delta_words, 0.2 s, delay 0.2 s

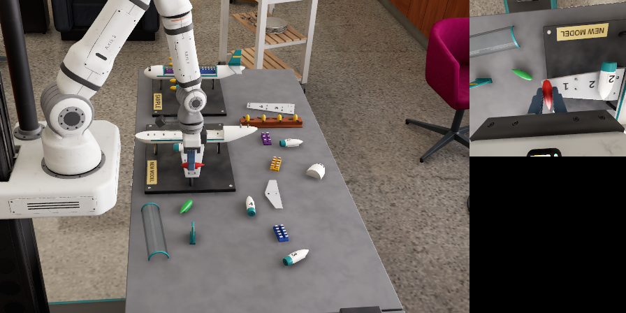R -82 963 1397, 0 100 1, -12 -1 99, 18. Base. Camera 1073, 3 55 83, 100 -5 0

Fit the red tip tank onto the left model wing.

R right 1 down 6 near 3 cw 1 close 18
